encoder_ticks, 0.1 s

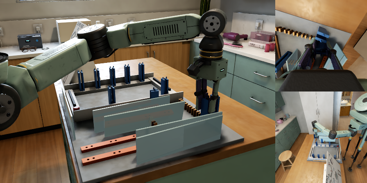R joints -17 103 83 79 78 99 121, 761 -232 78, 0 0 -100, -7 -100 0, 25. Torso joints 618. Base. Camera 149 -623 405, 60 71 -37, 75 -66 -3
1852,3221,2997,2946,2940,3169,3421,25,618,0,0,2048

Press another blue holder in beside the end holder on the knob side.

1852,3221,2997,2946,2940,3169,3421,0,618,0,0,2048
